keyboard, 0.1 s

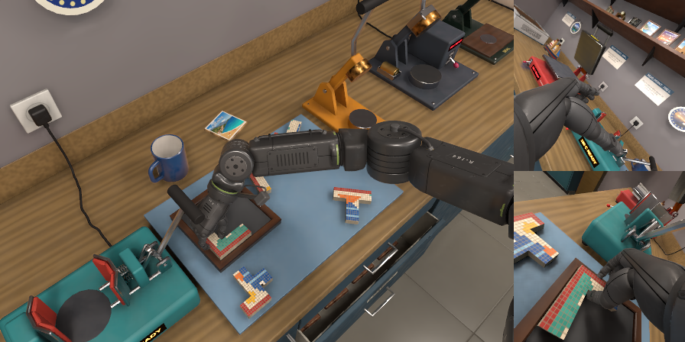R -97 793 430, 4 100 -3, -73 1 -69, 11, tips 13 23 104, 13 57 105, 6 37 54, -8 33 50, -15 29 52. L -90 539 -5, -25 3 97, 96 8 25, 81, tips 13 10 103, 18 -89 104, 3 -89 105, -11 -90 102, -24 -88 86. Base. Camera 1700, 0 79 62, 100 1 0

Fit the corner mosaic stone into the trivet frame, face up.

R> d1 f1 s1 x11
